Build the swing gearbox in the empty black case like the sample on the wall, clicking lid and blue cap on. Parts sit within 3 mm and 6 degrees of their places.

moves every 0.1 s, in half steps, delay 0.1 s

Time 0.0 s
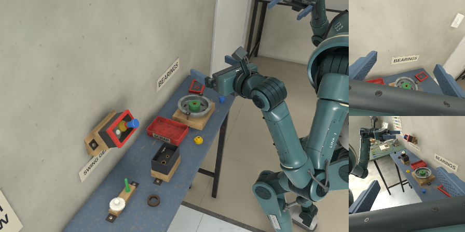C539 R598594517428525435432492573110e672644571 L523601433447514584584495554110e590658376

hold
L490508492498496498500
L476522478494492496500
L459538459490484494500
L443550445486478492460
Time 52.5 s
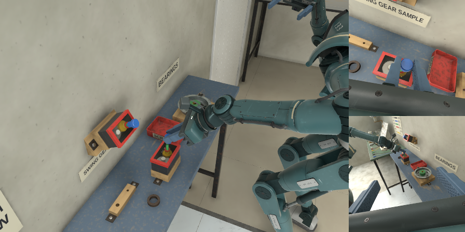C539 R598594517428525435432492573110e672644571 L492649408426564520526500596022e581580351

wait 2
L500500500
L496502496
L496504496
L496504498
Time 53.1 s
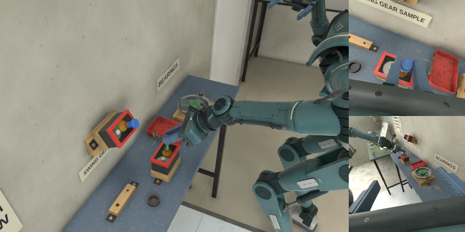C539 R598594517428525435432492573110e672644571 L492649408426564520526500596022e581580351

L498504500
L498508502
L498512502
L498512500
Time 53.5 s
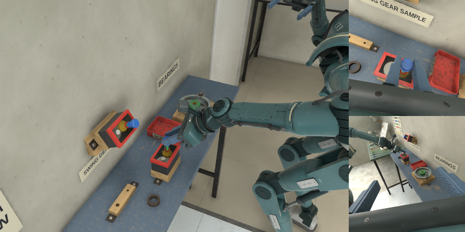C539 R598594517428525435432492573110e672644571 L491651408426564520526500596022e580581351

L500514500
L500512500
L500510500
L500508500
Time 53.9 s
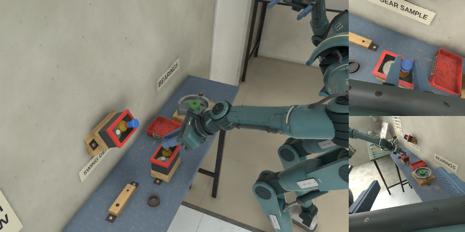C539 R598594517428525435432492573110e672644571 L491653408426564520526500596022e579582351

hold
hold
L500518500
L500526500
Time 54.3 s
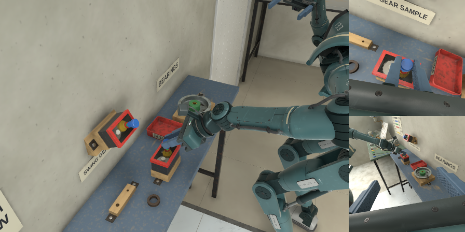C539 R598594517428525435432492573110e672644571 L491653408426564521527500596022e579582351

L500532500
L500538498
hold
L500538498
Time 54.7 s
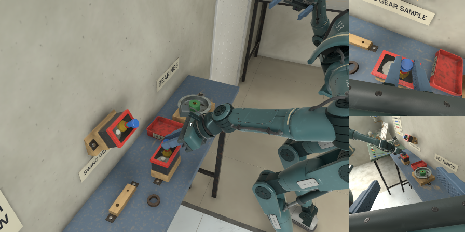C539 R599594518428525435432492573110e672644571 L491654408424561521527500596022e579584351

hold
hold
L500522498
L500508498
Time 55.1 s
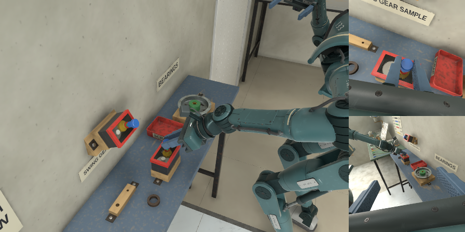C539 R599594518428525435432492573110e672644571 L491654408424561521527500596022e579584351

L502500500
L502496500
hold
L502496498
